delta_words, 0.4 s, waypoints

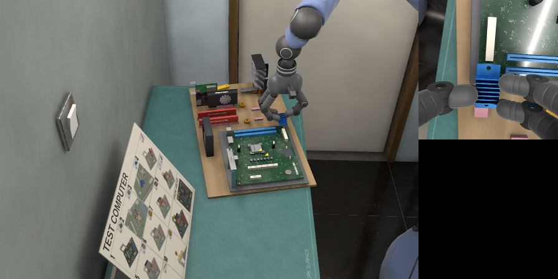R 208 1074 1306, -1 100 0, -99 -1 -13, 20, tips 0 -23 159, 15 20 161, -15 20 160. Base. Camera 1939, -2 67 74, 100 3 0

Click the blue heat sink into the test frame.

R right 6 up 3 near 97 ccw 1 tipright 1 close 14t500509495i500492496m500492496 B500500500
